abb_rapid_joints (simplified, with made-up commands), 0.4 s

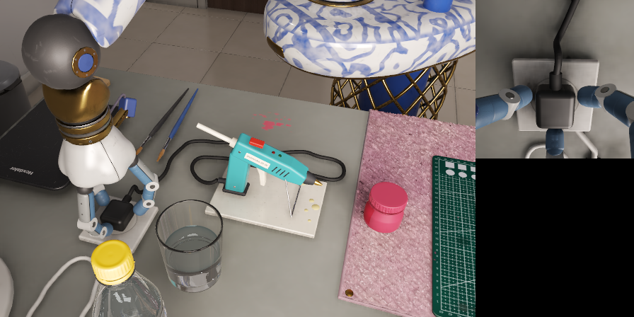R joints -25 69 2 46 -3 67 -79, 624 270 32, -4 -3 -100, -28 96 -2, 45, tips 0 -32 145, 26 17 146, -24 14 145. Torso joints 493. Camera 669 730 514, -34 -66 -67, -89 46 -1
MoveAbsJ [-24.9,69.3,2.4,46.1,-2.9,67.2,-79.1], v10, fine, tool0;
g_MoveTo 44.6;
Set_thumb [0.0,-31.7,145.4];
Set_index [26.4,16.7,146.0];
Set_middle [-24.2,14.1,145.3];
Set_torso [493.3];

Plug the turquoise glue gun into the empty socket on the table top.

MoveAbsJ [-24.8,64.6,2.7,45.0,-3.1,72.9,-79.1], v150, fine, tool0;
g_MoveTo 79.7;
Set_thumb [0.0,-47.7,146.3];
Set_index [41.4,23.7,146.0];
Set_middle [-41.3,23.6,146.9];
